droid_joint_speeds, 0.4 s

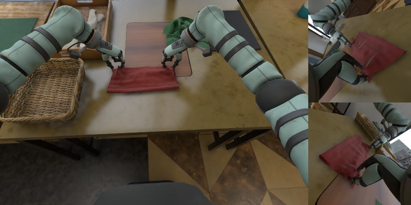R joints 71 32 -34 62 113 -95 -32, 623 -95 25, 0 1 -100, 0 100 1, 11, tips 13 24 105, 13 59 106, 5 36 59. L joints 77 40 -51 61 125 -85 -39, 627 118 25, 0 0 -100, 0 100 0, 13, tips 13 -22 105, 13 -59 105, 5 -36 60. Torso joints 143. Base. Head -3 46. Camera 207 -4 482, 48 -4 -88, -5 -100 1

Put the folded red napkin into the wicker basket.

[0.00, 0.01, 0.01, 0.00, 0.01, -0.01, -0.01, 0.77, 0.000, 0.004, 0.002, -0.001, -0.003, -0.001, 0.000, 0.000, 0.006, -0.01, 0.01, 0.00, 0.01, 0.00, 0.00, 0.00, 0.78, 0.000, -0.005, 0.001, 0.000, 0.000, 0.000, 0.000, 0.002, 0.003, 0.000, 0.000, 0.000, 0.000, 0.00, 0.00]
